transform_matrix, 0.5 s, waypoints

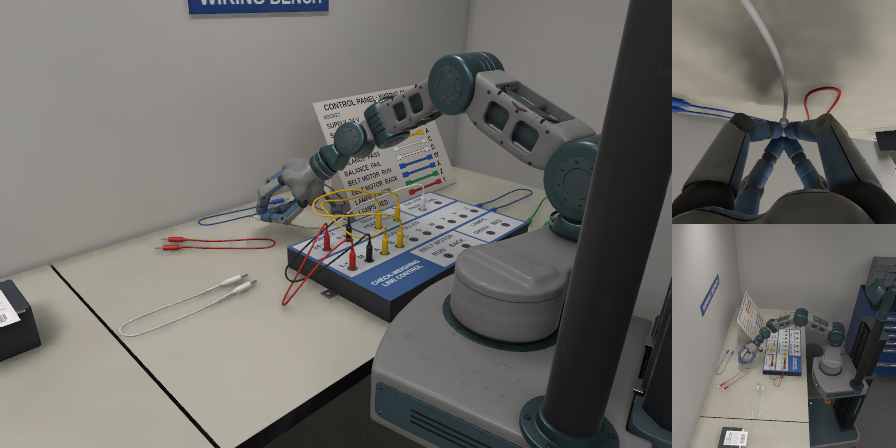R 650 -172 877, 68 35 -64, 8 84 54, 5, tips 0 -14 155, 13 0 155, 0 10 153, -9 0 153. Base. Camera -93 601 1317, 53 -75 -41, -82 -58 0
matrix: -0.729 0.076 0.681 0.650 0.417 0.837 0.353 -0.172 -0.543 0.541 -0.642 0.877; gripper: 0.005; thumb: 0.000 -0.014 0.155; index: 0.013 0.000 0.155; middle: 0.000 0.010 0.153; ring: -0.009 0.000 0.153
base: 0.000 0.000 0.000

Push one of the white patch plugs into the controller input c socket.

matrix: -0.740 0.121 0.661 0.640 0.459 0.809 0.366 -0.171 -0.491 0.575 -0.655 0.903; gripper: 0.000; thumb: 0.000 -0.006 0.150; index: -0.001 0.000 0.147; middle: 0.000 -0.001 0.147; ring: 0.000 0.000 0.147
